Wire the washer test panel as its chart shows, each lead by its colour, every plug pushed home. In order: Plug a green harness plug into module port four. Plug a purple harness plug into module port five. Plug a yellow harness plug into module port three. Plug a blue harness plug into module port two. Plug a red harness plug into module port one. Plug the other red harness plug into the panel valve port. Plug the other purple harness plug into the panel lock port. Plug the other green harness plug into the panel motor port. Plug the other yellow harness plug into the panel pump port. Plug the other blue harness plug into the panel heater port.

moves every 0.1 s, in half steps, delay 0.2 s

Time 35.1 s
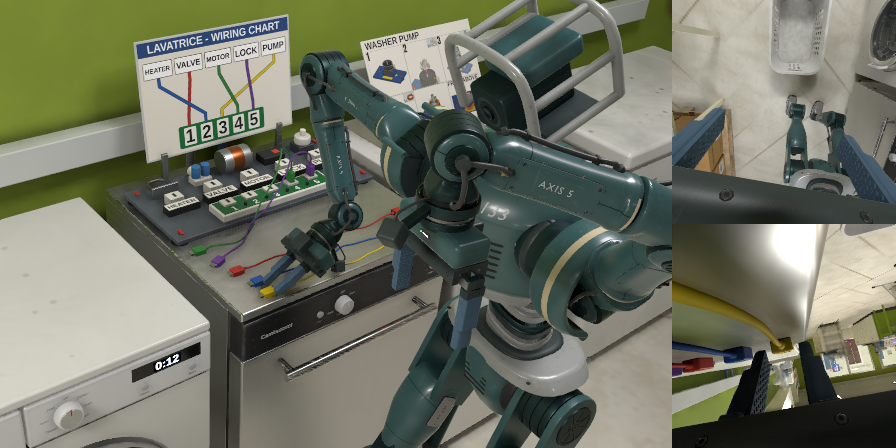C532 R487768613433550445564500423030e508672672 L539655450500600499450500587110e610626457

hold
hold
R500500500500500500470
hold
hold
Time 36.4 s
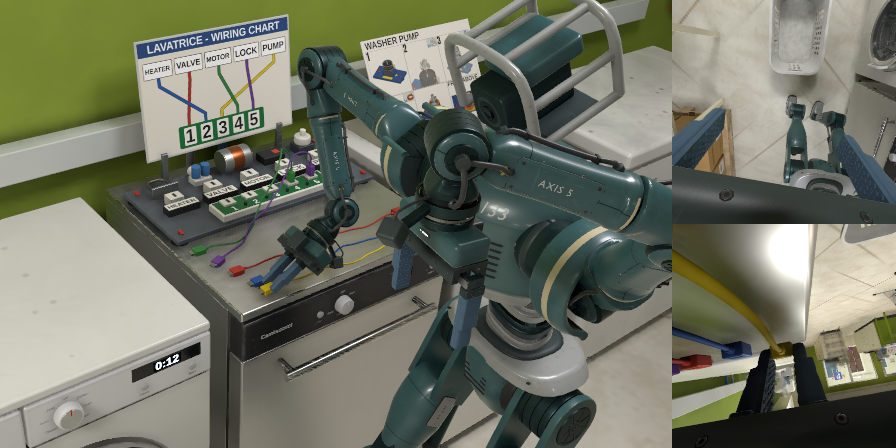C532 R486765612436556447564500423019e507669670 L539655450500600499450501587110e610625457

R497442565522500473500
R497452580520500476500e510400398
R495462590522500475500e505428403
R496470592522500473500e504452422
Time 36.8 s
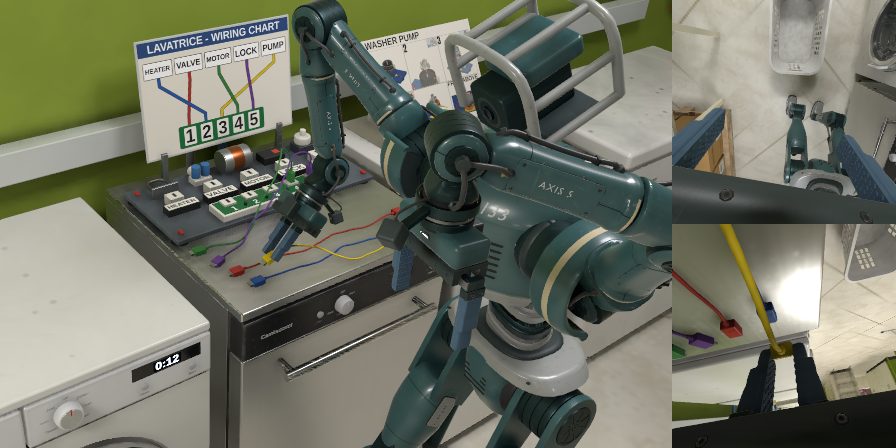C532 R485751626451578460564500423019e504634644 L539655450500600499450501587110e610626457

R494476593522500473500
R495480595522502473500
R494484593522502473500
R495486595522500473500
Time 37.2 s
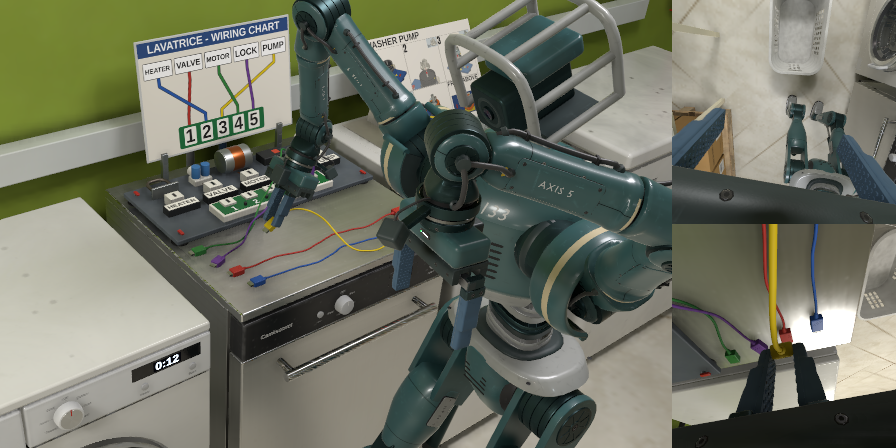C532 R485746644467590472564500423019e504628631 L539655450500600499450501587110e610626457

R494488593522500473500
R494492593522500475500
R495494595522500475500e460550490
R495496595522502473500e463556500
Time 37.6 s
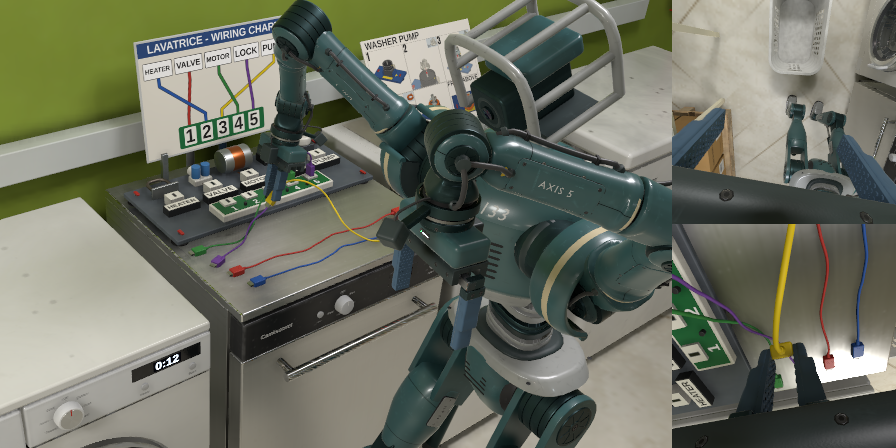C532 R483743668488599490564500423019e493636620 L539655450500600499450500587110e610626457

R494500593522502473500e464562506
R494502593522500475500
R494506586522500475500
R496512576522500475500
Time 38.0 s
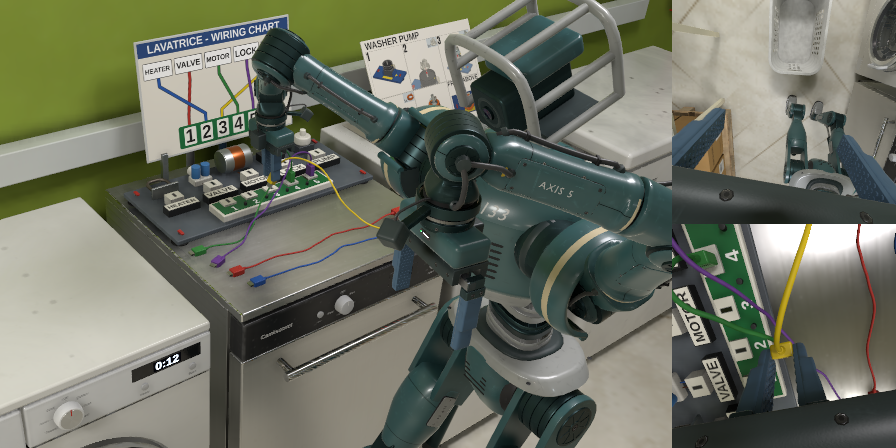C532 R482742686507600505563499422019e487646620 L539655450500600499450500587110e610626457

R495518557522500473500
R494522539522500473500
R494524522522500475500e484568479
R494524508521498478500e487560476
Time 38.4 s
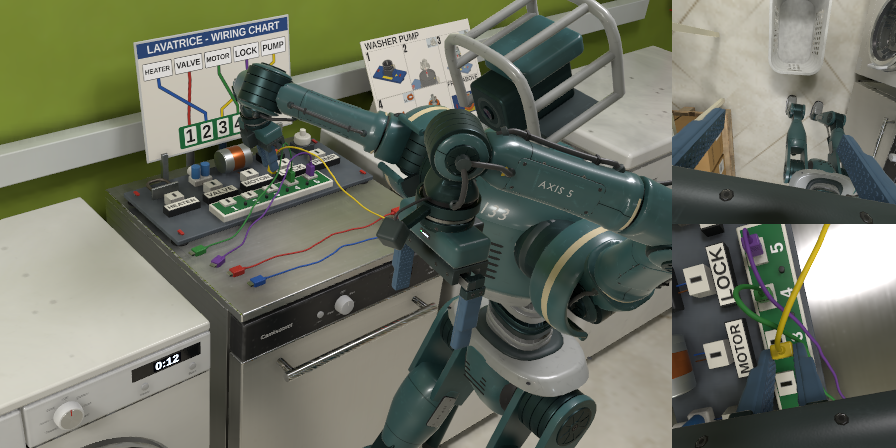C532 R481746702529593522562499422019e480667622 L539655450500600499450500587110e610626457

R496516501513498486500
R499506498
hold
hold
